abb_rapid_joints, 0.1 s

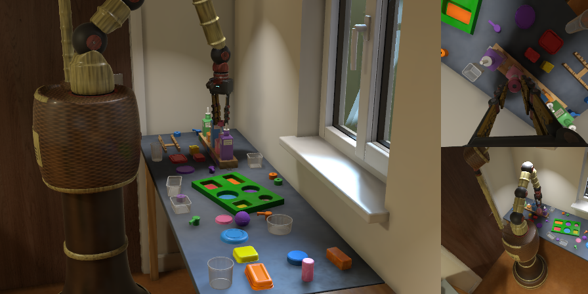R joints -7 45 1 113 0 20 -31, 569 65 953, 1 0 -100, -61 79 -1, 31. Torso joints 394. Camera -247 -2188 1633, 32 89 -32, 94 -34 0
MoveAbsJ [-6.8,45.5,0.8,113.1,-0.4,19.8,-30.6], vmax, fine, tool0;
g_MoveTo 31.2;
Set_torso [393.8];

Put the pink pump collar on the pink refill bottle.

MoveAbsJ [-6.8,45.9,0.9,112.8,-0.4,19.6,-30.6], vmax, fine, tool0;
g_MoveTo 25.3;
